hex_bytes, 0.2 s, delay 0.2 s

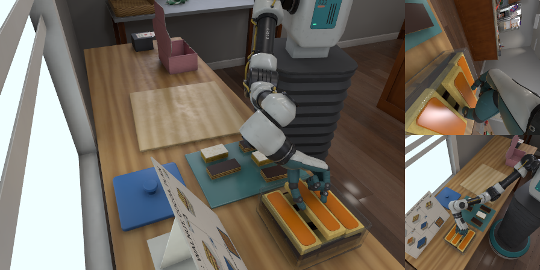R 261 547 460, 22 80 -56, 94 -1 35, 28, tips 16 16 124, 15 75 125, 7 44 67, -10 42 60, -22 41 55. Base. Camera 647, 0 60 80, 100 1 0

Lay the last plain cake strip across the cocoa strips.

807801806800800800DC0800800800800800800800800800800800800800800800800800800
